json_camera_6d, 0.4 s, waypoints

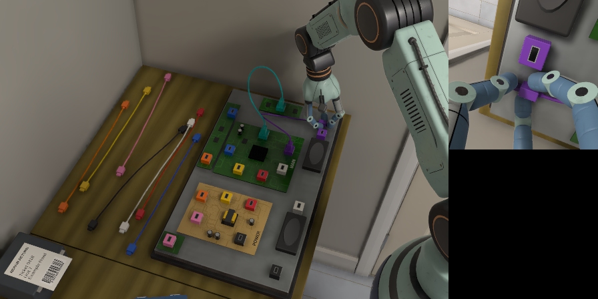R 261 -72 1427, 20 74 64, -81 -25 54, 14, tips 0 -15 147, 13 7 147, -13 7 147. Base. Camera 1907, 0 -65 -76
{"arm": {"position": [0.261, -0.072, 1.427], "rotation": [-0.555, 0.629, -0.544, -0.806, -0.247, 0.538], "gripper": 0.014, "thumb": [0.000, -0.015, 0.147], "index": [0.013, 0.007, 0.147], "middle": [-0.013, 0.007, 0.147]}, "base": [0.000, 0.000, 0.000]}

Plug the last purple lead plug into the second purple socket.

{"arm": {"position": [0.261, -0.076, 1.422], "rotation": [-0.563, 0.632, -0.533, -0.799, -0.252, 0.546], "gripper": 0.000, "thumb": [0.000, -0.004, 0.141], "index": [-0.001, 0.000, 0.139], "middle": [0.001, -0.001, 0.138]}, "base": [0.000, 0.000, 0.000]}
